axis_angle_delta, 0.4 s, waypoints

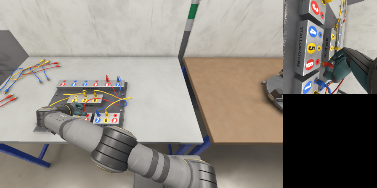R 377 445 82, 24 -57 -79, 87 49 -9, 4, tips 14 27 90, 15 48 93, 5 38 52. Base. Head 0 50. Camera 16 160 650, 64 0 -77, 0 -100 0

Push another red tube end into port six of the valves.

position: 0.1 0.0 -0.4; rotation: -0.09 -1.00 0.00 5.9; gripper: 0.0; thumb: 0.1 0.6 -0.2; index: 0.1 -0.6 -0.3; middle: 0.0 0.0 0.1
base: 0.0 0.0 0.0
